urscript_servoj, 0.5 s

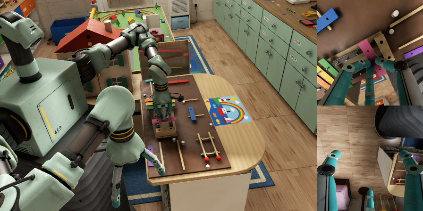R joints 103 36 -77 111 -121 132 121, 428 -148 298, 0 0 -100, 0 100 0, 142, tips 0 -82 147, 71 41 147, -71 41 147. L joints 105 80 -119 134 -125 91 -36, 320 364 86, 1 -3 -100, 45 -89 3, 7, tips 0 22 146, 6 -4 146, -5 -4 146. Torso joints 339. Base. Camera 701 -541 863, -33 74 -59, 93 35 -7
servoj([1.8031, 0.6203, -1.3500, 1.9382, -2.1048, 2.3076, 2.1044]) # right
rq_move(0) # right
set_thumb([0.000, -0.082, 0.147]) # right
set_index([0.071, 0.041, 0.147]) # right
set_middle([-0.071, 0.041, 0.147]) # right
servoj([1.8322, 1.3939, -2.0840, 2.3363, -2.1822, 1.5817, -0.6305]) # left
rq_move(242) # left
set_thumb([0.000, 0.022, 0.146]) # left
set_index([0.006, -0.004, 0.146]) # left
set_middle([-0.005, -0.004, 0.146]) # left
set_torso([0.339])
set_base([0.000, 0.000, 0.0000])

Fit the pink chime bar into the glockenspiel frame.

servoj([1.8162, 1.3896, -2.0854, 2.3347, -2.1842, 1.5607, -0.6079]) # left
rq_move(232) # left
set_thumb([0.000, 0.001, 0.135]) # left
set_index([-0.017, 0.010, 0.127]) # left
set_middle([0.019, 0.011, 0.126]) # left
